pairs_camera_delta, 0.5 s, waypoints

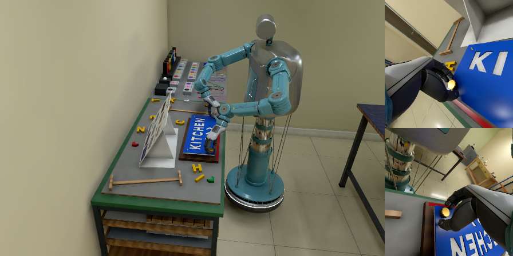R 141 -80 1975, 0 87 49, 77 31 -56, 40, tips 15 19 124, 23 75 125, 6 74 125. L 102 114 1640, -5 88 48, 60 -36 71, 35, tips 15 -22 124, 24 -72 125, 6 -71 125. Base. Camera 1820, 2 -86 -50

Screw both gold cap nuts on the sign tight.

R: position x=+1 y=+0 z=-1 rotation rx=+0.4 ry=-25.4 rz=-14.9 thumb thumb_x=+0 thumb_y=+0 thumb_z=+0 index index_x=+0 index_y=+0 index_z=+0 middle middle_x=+0 middle_y=+0 middle_z=+0 | L: position x=+0 y=+0 z=+0 rotation rx=-0.1 ry=+0.0 rz=-0.3 grip=+1 thumb thumb_x=+0 thumb_y=+0 thumb_z=-1 index index_x=+0 index_y=+0 index_z=+0 | base forward=+0 left=+0 turn_left=+0.0
